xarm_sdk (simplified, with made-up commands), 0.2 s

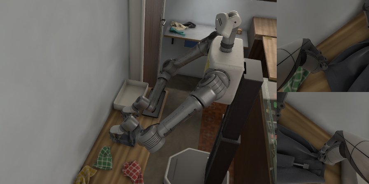R 599 70 16, 1 1 -100, 100 0 1, 0, tips 17 43 135, 26 54 136, 6 53 135, -11 51 131. L 607 253 33, -1 0 -100, -100 -1 1, 0, tips 17 -41 135, 26 -53 135, 6 -52 136, -12 -51 131. Base. Camera 178 1222 1371, 21 -72 -66, -96 -29 1
right.set_servo_cartesian([598.5, 70.2, 16.5, 179.6, -0.3, 89.9])
right.set_gripper_position(0)
right.move_thumb(17.2, 42.8, 134.7)
right.move_index(25.9, 53.8, 135.6)
right.move_middle(5.8, 53.0, 135.0)
right.move_ring(-11.3, 51.3, 131.1)
left.set_servo_cartesian([607.5, 252.7, 33.1, 179.6, 0.1, -89.7])
left.set_gripper_position(0)
left.move_thumb(16.9, -41.2, 135.1)
left.move_index(25.9, -52.5, 135.1)
left.move_middle(5.9, -52.0, 135.9)
left.move_ring(-11.6, -51.1, 131.1)
base.move(0.0, 0.0, 0.0)

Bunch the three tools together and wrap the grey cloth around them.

right.set_servo_cartesian([598.9, 70.1, 23.4, 179.6, -0.3, 89.9])
right.move_thumb(18.8, 61.6, 127.2)
right.move_index(22.1, 42.0, 130.7)
right.move_middle(6.0, 48.2, 132.9)
right.move_ring(-11.3, 51.6, 130.8)
left.set_servo_cartesian([607.6, 252.8, 33.1, 179.6, 0.1, -89.7])
left.move_thumb(18.8, -61.6, 127.9)
left.move_index(22.7, -43.3, 131.3)
left.move_middle(5.6, -45.8, 132.7)
left.move_ring(-11.6, -51.8, 130.9)
